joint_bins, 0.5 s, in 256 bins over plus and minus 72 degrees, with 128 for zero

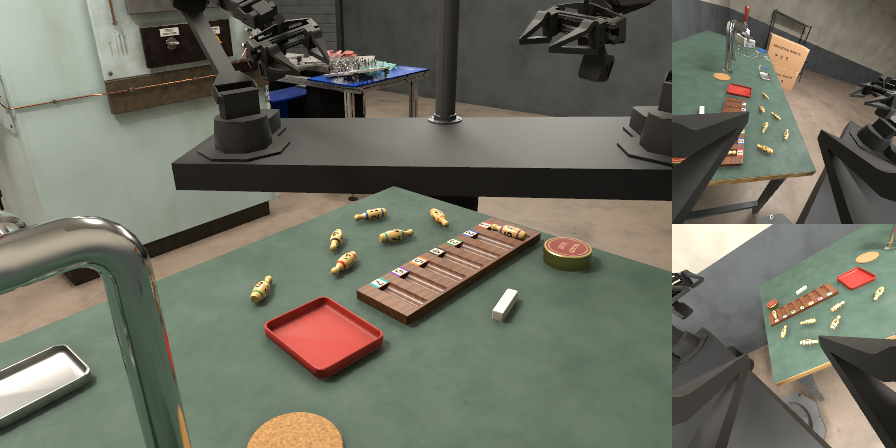R joints 46 -49 149 19 20 171, 242 -249 250, 52 70 -48, 72 -67 -18, 66. L joints 54 -25 138 -22 -7 -153, 288 145 282, 53 -80 -28, -81 -58 9, 66. Camera 1252 -4 399, -89 -19 -41, -18 98 -5

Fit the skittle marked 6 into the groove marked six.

128 130 128 129 129 119 226 128 128 128 133 127 123 255
